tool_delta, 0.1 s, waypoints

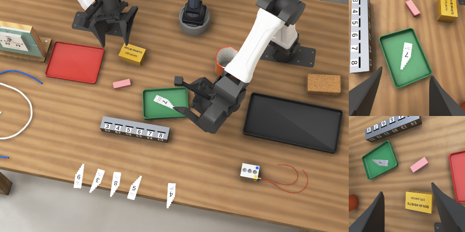R -260 1491 864, 21 83 -52, -94 32 13, 75. L -62 1541 703, -56 78 29, 47 1 88, 75. Camera 1647, -5 92 39, 100 5 0

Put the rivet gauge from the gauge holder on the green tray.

done
